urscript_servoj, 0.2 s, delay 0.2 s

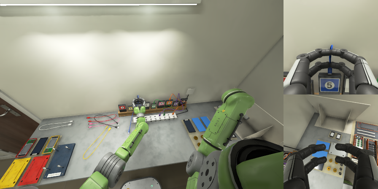R joints 46 -28 87 74 120 120 -110, 354 -591 325, 16 -62 -77, -97 -26 0, 21, tips 18 -18 131, 18 18 131, -18 18 131, -18 -18 131. L joints -37 -1 53 21 45 50 22, 677 -69 200, 99 -2 13, -2 -100 0, 0, tips 19 6 131, 18 -5 131, -18 -9 131, -18 6 131. Torso joints 800. Base. Camera 113 -15 801, 71 -11 -69, -15 -99 0
servoj([0.7956, -0.4816, 1.5227, 1.2928, 2.1031, 2.0932, -1.9226]) # right
rq_move(213) # right
set_thumb([0.018, -0.018, 0.131]) # right
set_index([0.018, 0.018, 0.131]) # right
set_middle([-0.018, 0.018, 0.131]) # right
set_ring([-0.018, -0.018, 0.131]) # right
servoj([-0.6437, -0.0095, 0.9211, 0.3584, 0.7818, 0.8761, 0.3876]) # left
rq_move(255) # left
set_thumb([0.019, 0.006, 0.131]) # left
set_index([0.018, -0.005, 0.131]) # left
set_middle([-0.018, -0.009, 0.131]) # left
set_ring([-0.018, 0.006, 0.131]) # left
set_torso([0.800])
set_base([0.000, 0.000, 0.0000])

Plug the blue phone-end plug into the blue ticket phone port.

servoj([0.7922, -0.4770, 1.5220, 1.2876, 2.1002, 2.0935, -1.9209]) # right
set_thumb([0.018, -0.019, 0.131]) # right
set_middle([-0.018, 0.019, 0.131]) # right
servoj([-0.6403, 0.0150, 0.8696, 0.3529, 0.7527, 0.8900, 0.4193]) # left
set_thumb([0.019, -0.018, 0.109]) # left
set_index([0.018, 0.029, 0.095]) # left
set_middle([-0.018, 0.026, 0.096]) # left
set_ring([-0.018, -0.029, 0.095]) # left
set_base([0.000, 0.000, -0.0003])
